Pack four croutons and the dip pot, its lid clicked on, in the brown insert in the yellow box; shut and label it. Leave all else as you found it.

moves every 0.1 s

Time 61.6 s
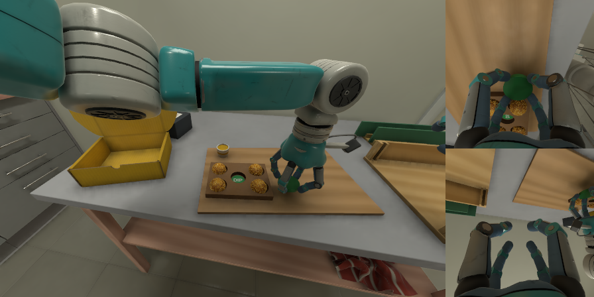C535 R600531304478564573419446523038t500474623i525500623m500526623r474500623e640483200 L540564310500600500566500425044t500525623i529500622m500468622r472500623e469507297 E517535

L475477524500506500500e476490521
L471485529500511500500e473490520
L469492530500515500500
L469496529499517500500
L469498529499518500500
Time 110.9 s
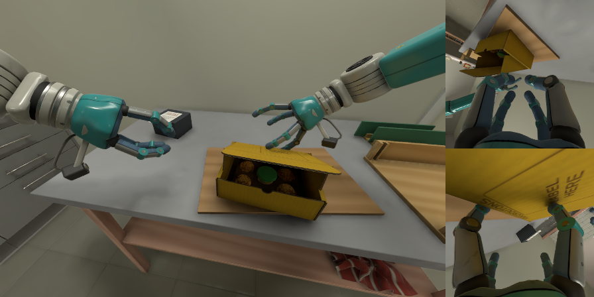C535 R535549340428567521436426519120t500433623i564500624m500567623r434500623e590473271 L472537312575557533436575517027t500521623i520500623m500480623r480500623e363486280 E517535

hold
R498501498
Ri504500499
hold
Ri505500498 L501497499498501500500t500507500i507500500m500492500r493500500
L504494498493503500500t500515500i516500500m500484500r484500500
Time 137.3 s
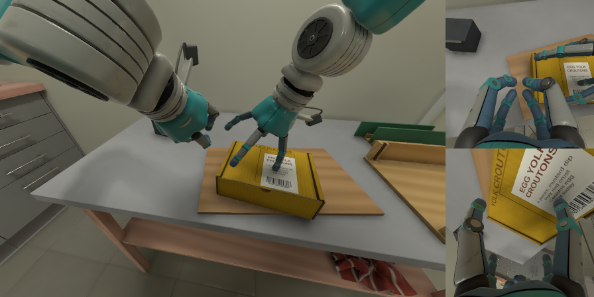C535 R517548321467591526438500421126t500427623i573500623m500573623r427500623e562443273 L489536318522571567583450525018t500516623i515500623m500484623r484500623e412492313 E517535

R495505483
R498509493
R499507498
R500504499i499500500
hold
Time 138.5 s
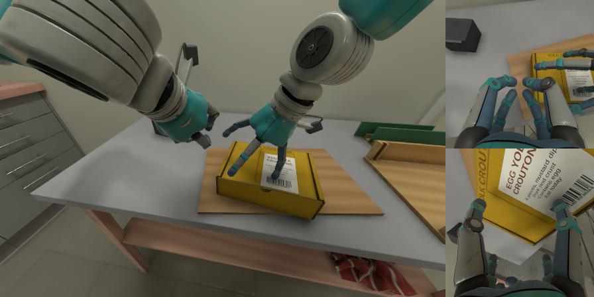C535 R517550318467591525438500421126t500427623i572500623m500573623r427500623e559442273 L489536318522571567583450525018t500516623i515500623m500484623r484500623e412492313 E517535

R500498502
R500499502i501500500
R500499502
R501498502
hold
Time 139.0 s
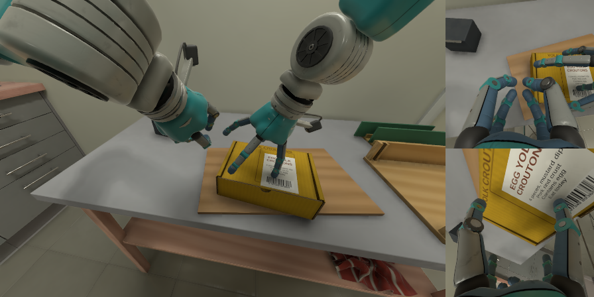C535 R517550320467591526438500421126t500427623i573500623m500573623r427500623e560443273 L489536318522571567583450525018t500516623i515500623m500484623r484500623e412492313 E517535

R500499500
hold
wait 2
R500500500i499500499
R500500501
R501500502
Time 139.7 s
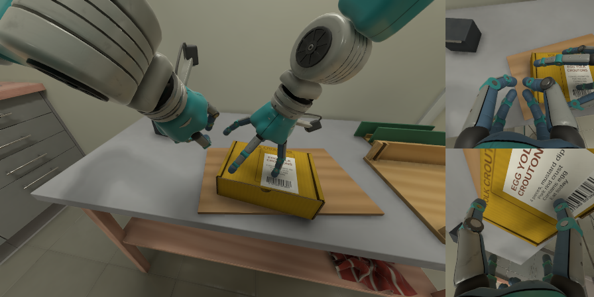C535 R517550320467591526438500421126t500427623i573500623m500573623r427500623e560443273 L489536318522571567583450525018t500516623i515500623m500484623r484500623e412492313 E517535

R501499504
R502499505
R501499504
R501499504i500500501
R501499504
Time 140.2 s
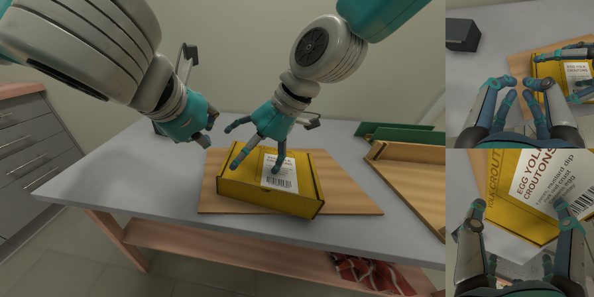C535 R518550322467591526438499422126t500427623i573500622m500573623r427500623e561444274 L489536318522571567583450525018t500516623i515500623m500484623r484500623e412492313 E517535

R501499504
hold
hold
hold
R500496499
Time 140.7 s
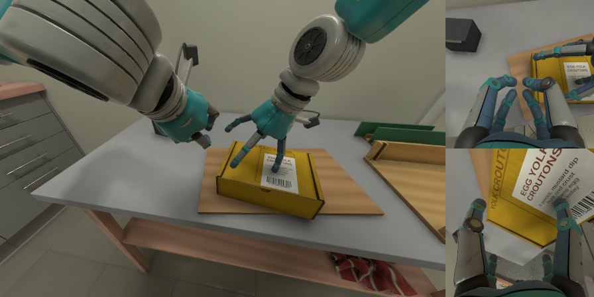C535 R518550323467591526438499422126t500427623i573500623m500573623r427500623e562445274 L489536318522571567583450525018t500516623i515500623m500484623r484500623e412492313 E517535

R500494495i498500501
R500495481i499500500
R500498470
R499502477i501500500
R499507490
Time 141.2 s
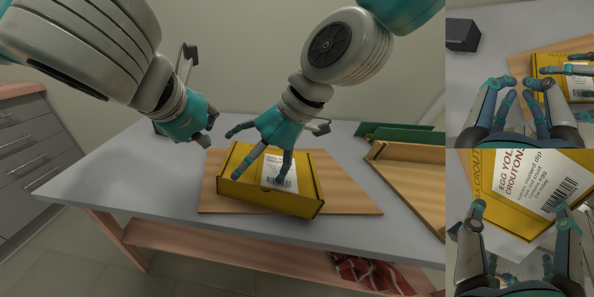C535 R518550314467591526438500421126t500427623i573500623m500573623r427500623e560440272 L489536318522571567583450525018t500516623i515500623m500484623r484500623e412492314 E517535

R500506497
R500504499i499500500
R500504499
hold
hold
R500498499 L498498500t500505500i505500500m500496500r495500500
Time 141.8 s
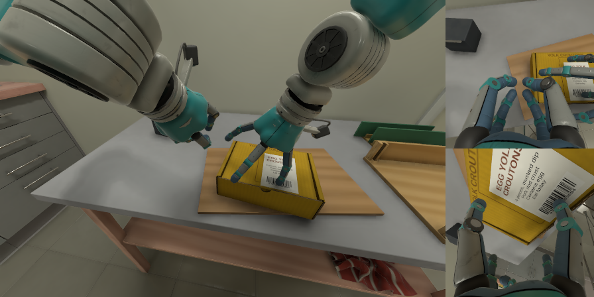C535 R518550314468591525438500422126t500427623i572500623m500573623r427500623e559440272 L489536318522571567583450525018t500516623i515500623m500484623r484500623e412492313 E517535

R500491499 L496498501t500513500i513500500m500487500r487500500
R502480500 L493497503t500521500i521500500m500479500r479500500
R506472499 L489495503t500521500i522500500m500478500r478500500
R516472497 L487495503i516500500
R528478495 L486495504
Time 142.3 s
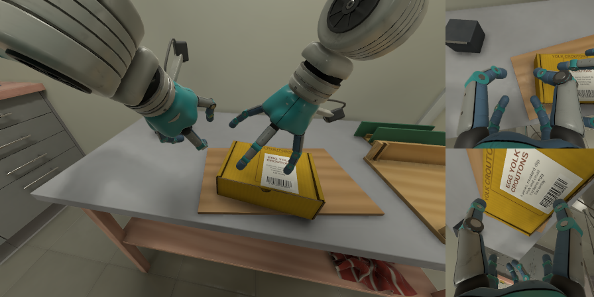C535 R521540313467591526438500421126t500427623i572500623m500573623r427500623e564432269 L485535320522571567583450525065t500540623i538500623m500462623r462500623e407490313 E517535

R539486495 L486495505
R545490494 L486495505r499500500
R548492493 L487495504
R548493492 L487495503
R548492492 L490496503
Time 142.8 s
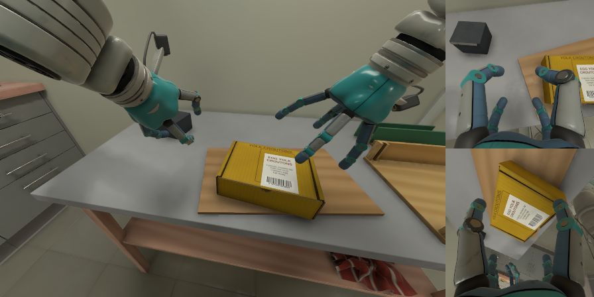C535 R546535310466590526438500421126t500427623i572500623m500573623r427500623e587428262 L477533323522571567583450525070t500542623i541500623m500458623r459500623e398485310 E517535

R547492493 L494497502
R545493494 L497498500
R541493495
R530495496
R518496497e515503489 L499499500
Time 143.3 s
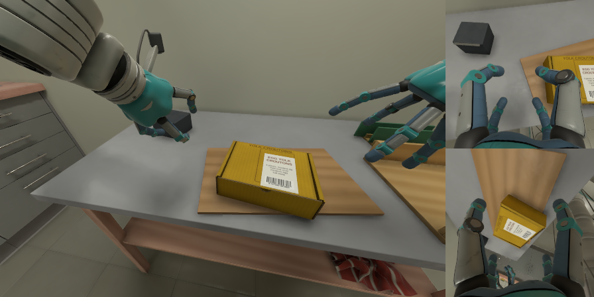C535 R568532306466590526438499421126t500427623i572500623m500573623r427500623e606428251 L476533324522571567583450525070t500542623i542500623m500458623r459500623e395484310 E517535

R508497498e508502494 L499499500
Re502500499
hold
hold
hold
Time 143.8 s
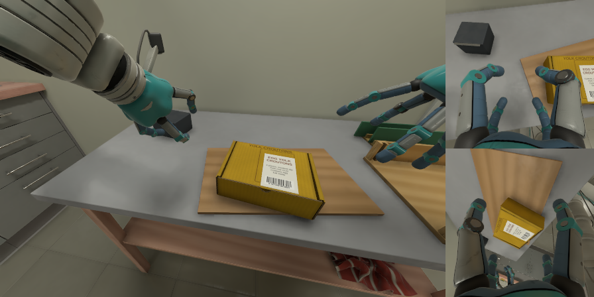C535 R570532306466591526438499421126t500427623i572500623m500573623r427500623e608429250 L475533324522571567583450525070t500542623i542500623m500458623r459500623e395484309 E517535

hold
L500498498
hold
hold
hold
hold
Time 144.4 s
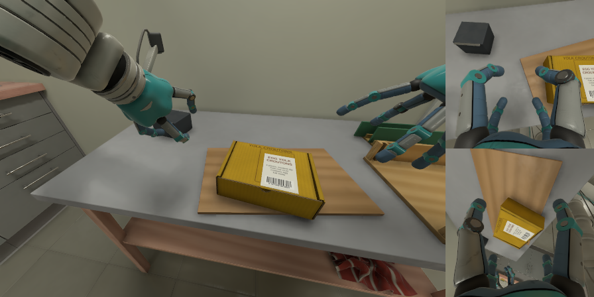C535 R570532306466591526438499421126t500427623i572500623m500573623r427500623e608429250 L476533324522571567583450525070t500542623i542500623m500458623r459500623e396484309 E517535

hold
hold
hold
hold
hold
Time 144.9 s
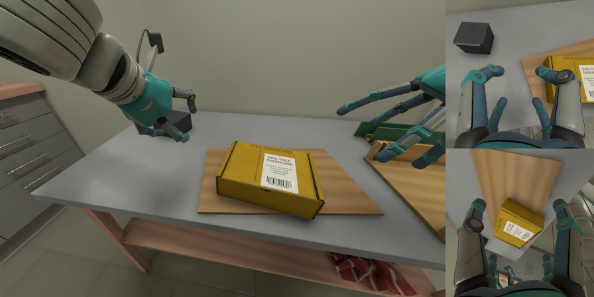C535 R570532306466591526438499421126t500427623i572500623m500573623r427500623e608429250 L476533324522571567583450525070t500542623i542500623m500458623r459500623e396484309 E517535

done
